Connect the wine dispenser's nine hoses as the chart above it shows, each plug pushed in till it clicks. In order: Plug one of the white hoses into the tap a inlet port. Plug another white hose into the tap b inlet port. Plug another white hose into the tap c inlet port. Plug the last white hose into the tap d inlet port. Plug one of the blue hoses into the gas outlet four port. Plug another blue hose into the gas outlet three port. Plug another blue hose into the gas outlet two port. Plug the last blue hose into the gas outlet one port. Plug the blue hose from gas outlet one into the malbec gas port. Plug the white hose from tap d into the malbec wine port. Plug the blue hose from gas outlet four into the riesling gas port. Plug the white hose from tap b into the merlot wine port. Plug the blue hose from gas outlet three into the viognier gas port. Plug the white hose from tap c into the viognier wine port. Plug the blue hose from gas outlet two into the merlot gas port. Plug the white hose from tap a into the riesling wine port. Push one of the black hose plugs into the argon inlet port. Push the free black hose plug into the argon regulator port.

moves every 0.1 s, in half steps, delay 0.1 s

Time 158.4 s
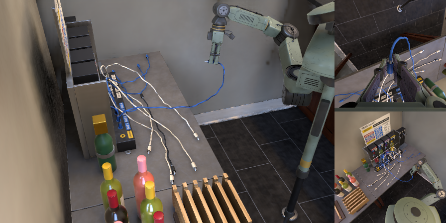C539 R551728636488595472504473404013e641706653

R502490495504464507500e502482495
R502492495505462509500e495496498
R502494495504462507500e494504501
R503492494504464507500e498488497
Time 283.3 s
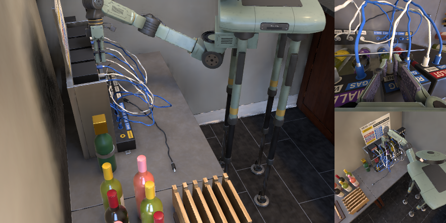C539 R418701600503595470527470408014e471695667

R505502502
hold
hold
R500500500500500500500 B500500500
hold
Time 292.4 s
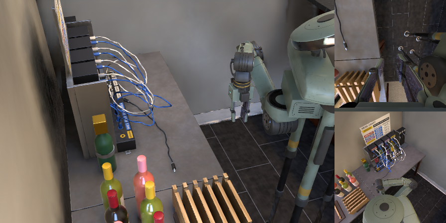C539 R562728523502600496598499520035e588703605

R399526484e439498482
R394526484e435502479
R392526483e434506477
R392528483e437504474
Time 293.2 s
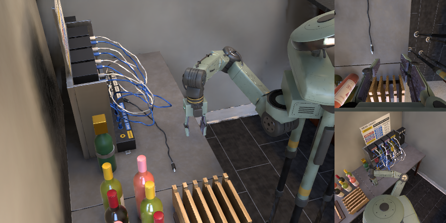C539 R518740517502600496598499520052e561704595

R414566487e453530478
R427578489e461538483
R445590492e472542491
R465592495499498503500e483544498
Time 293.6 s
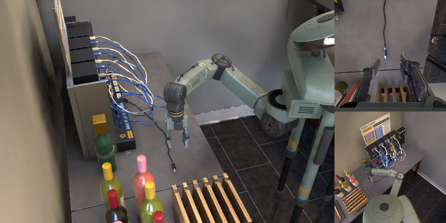C539 R501755514502600496598499520052e551710590

R482578496
R495556498
R500530500
hold
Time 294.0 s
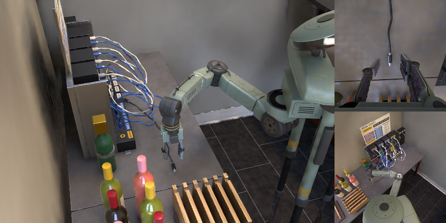C539 R497770513501600496598500521052e548719590

R500500500
hold
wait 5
R499512503500502500469
R499522503
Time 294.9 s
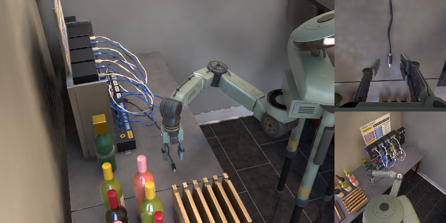C539 R497770513501600496598500521052e548720590

R498528501
R500528500
R500530500
R500530500500502500500e501508502
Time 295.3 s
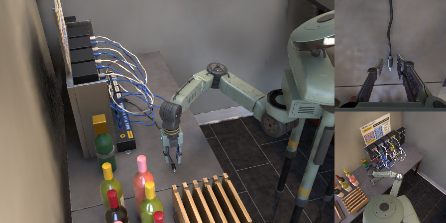C539 R497775514501600496598500520031e548722590

R500526500
R500518500
R500510500
hold
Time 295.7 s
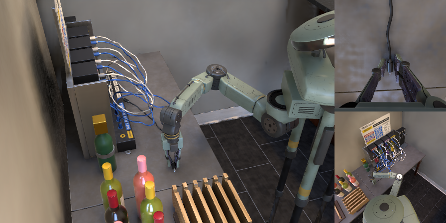C539 R497781514501600496598500519021e548724590

hold
R500500500500500500479
hold
hold
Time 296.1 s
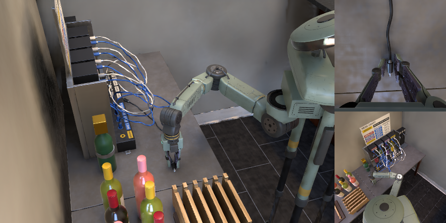C539 R497781514501600496598500519020e548724591

hold
hold
hold
hold
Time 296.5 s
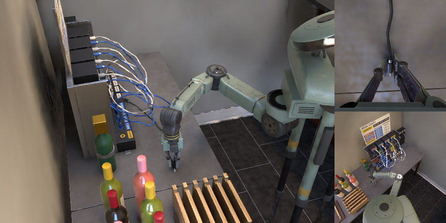C539 R497781514501600496598500519014e548724591

hold
hold
hold
R500476500
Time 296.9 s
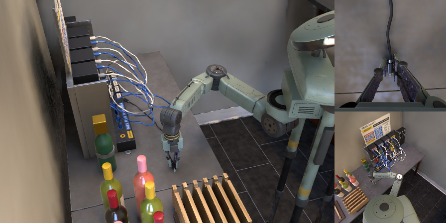C539 R497781514501600496598500519014e548724590

R501448497
R506420494e502456495
R512404489e500450491
R523398476e497446486
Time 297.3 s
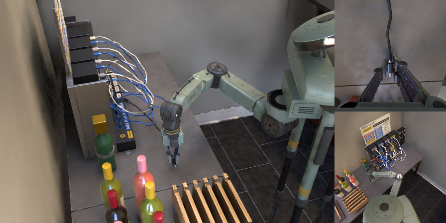C539 R498769513501600496598500519014e548717589

R536402461e494446481
R549414449e490448474
R557426442e489452472
R561436438e488450467
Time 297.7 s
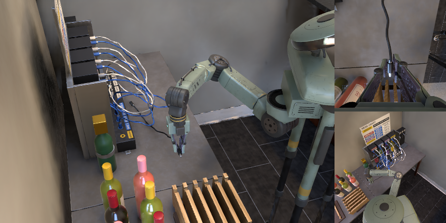C539 R505751506501600496598500519014e547708586

R565440433
R567442432
R565444433
R565444433
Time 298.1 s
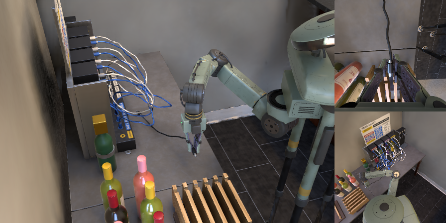C539 R519737492500600496598500519014e544697578

R568442429e472468442
R568440429500500500500e472468435
R564444434e472472431
R564444434e468480424
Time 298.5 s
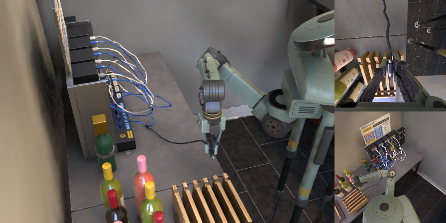C539 R535723475500600496598500519014e538688562

R562444435e463490418
R537454460e476496442
R508470493
R469500534
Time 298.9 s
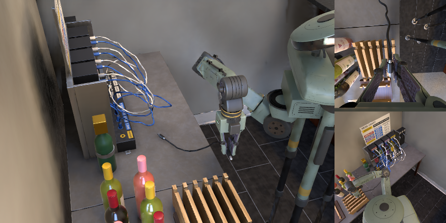C539 R545713465500600496598500519014e533686551

R441526561e507536565
R428538575e513542575
R428538575503498501500e511544565
R438534565511490503500e512524541
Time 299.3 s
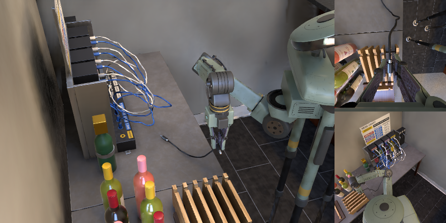C539 R534716476501600495598500519014e534692561

R450528554520482507500e520490523
R456522548526476509500e516480507
R460518543527474510500e508484498
R457520543528474512500e517474502
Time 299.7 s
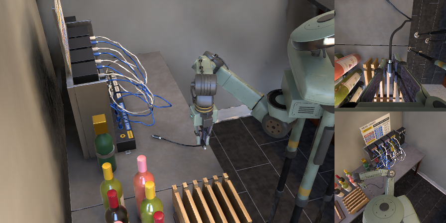C539 R523723488498600507595500530014e537694567

R459520542526474513500e521470504
R460520543527474515500e515484505
R460520543527474515500e506498506
R457520543525474516500e506504510
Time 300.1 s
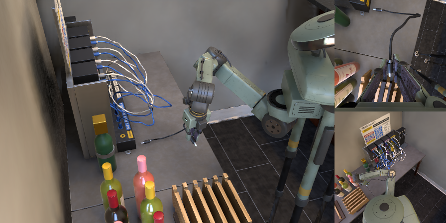C539 R513728498484595527587500550014e541690568

R459518542523474517500e509504516
R458520540522474518500
R457520538522474518500
R457520538521474520500
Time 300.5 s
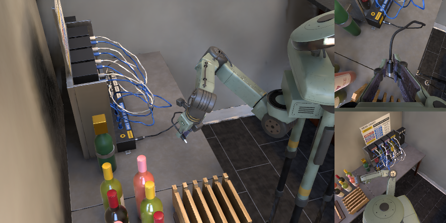C539 R505732506469588537577500564014e542691571

R457520538521474520500
R456520536519474521500
R455520535517474522500e529506534
R454522533517474525500
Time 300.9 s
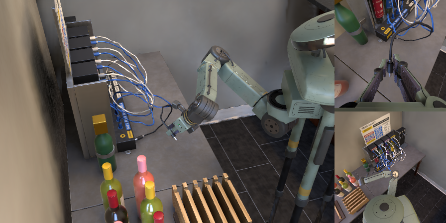C539 R494736515447574542562500579014e547694579

R453522531517474525500e525526541
R452524529514474524500e526536545
R451524528512474525500
R452522525510474526500
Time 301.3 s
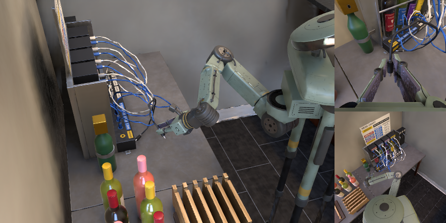C539 R485741521430560538548499588014e551698585

R451524523510472526500
R450526521509472527500
R449526520507474528500
R451524519507474528500
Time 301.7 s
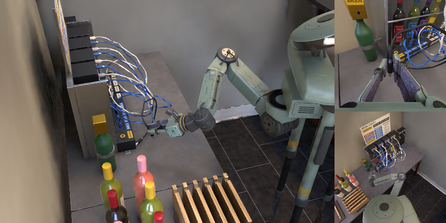C539 R474747527412540525527499596014e560706595

R449524520505472529500
R449522524502472529500
R450518526501474527500
R451516530500474528500
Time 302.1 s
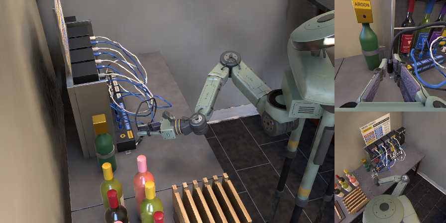C539 R464751531403522511511499599014e566715601

R447514537500476525500
R438512553500484516500
R433510564
R444516555
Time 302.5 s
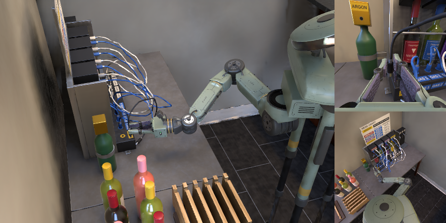C539 R451754540400505494494499600014e574729606

R463520537
R481514520
hold
hold
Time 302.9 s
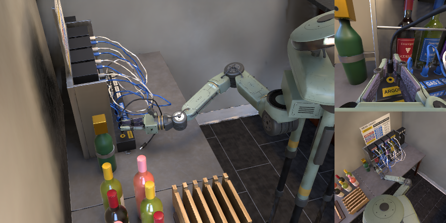C539 R444757547400505494494499600014e573732606

hold
hold
hold
R500510500501500502500
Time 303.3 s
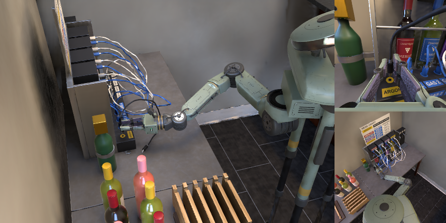C539 R444757547400505495494499600014e573732606

R500520500502500503500
R497524499
R498522501
R500524500
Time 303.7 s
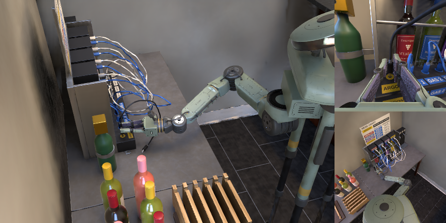C539 R444761547400503495495498600014e573736605

R501530502501500497500
R500534500500500496500
R500534500500500491500
R498542501500500488500
